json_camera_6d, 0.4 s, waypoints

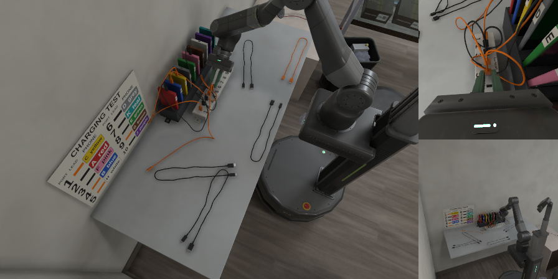R 17 -248 1173, -31 89 34, -90 -39 18, 15. Base. Camera 991, 0 -46 -89
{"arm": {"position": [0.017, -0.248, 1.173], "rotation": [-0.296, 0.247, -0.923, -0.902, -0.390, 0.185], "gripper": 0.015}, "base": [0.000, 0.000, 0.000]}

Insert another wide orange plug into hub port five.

{"arm": {"position": [0.018, -0.242, 1.185], "rotation": [-0.298, 0.249, -0.922, -0.902, -0.390, 0.186], "gripper": 0.000}, "base": [0.000, 0.000, 0.000]}
